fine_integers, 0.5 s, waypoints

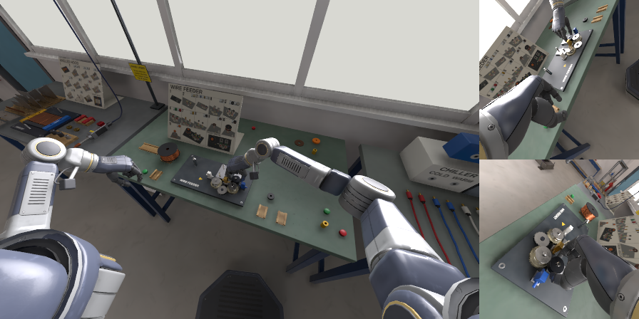R 516 66 40, 0 0 -100, 13 99 0, 20, tips 15 23 124, 16 71 125, 6 45 63, -10 43 56, -22 41 51. L 402 439 132, 0 0 -100, -62 78 0, 11, tips 14 -28 124, 15 -66 125, 6 -43 74, -10 -40 66, -21 -40 59. Base. Head 6 49. Camera 112 10 639, 65 6 -75, 10 -100 0
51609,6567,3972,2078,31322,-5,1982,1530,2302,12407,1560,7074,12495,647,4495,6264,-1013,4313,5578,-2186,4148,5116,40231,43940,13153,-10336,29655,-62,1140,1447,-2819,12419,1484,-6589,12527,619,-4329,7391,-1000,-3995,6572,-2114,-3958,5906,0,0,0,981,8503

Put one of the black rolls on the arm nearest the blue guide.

51609,6567,3772,2089,31321,13,2905,1521,1580,12413,1541,7627,12501,647,4395,6764,-1013,4113,5978,-2114,4062,5177,40229,43906,13152,-10335,29653,-54,1155,1460,-2798,12422,1455,-6562,12520,570,-4351,7359,-1003,-3996,6507,-2088,-3960,5908,-59,7,-5,966,8500
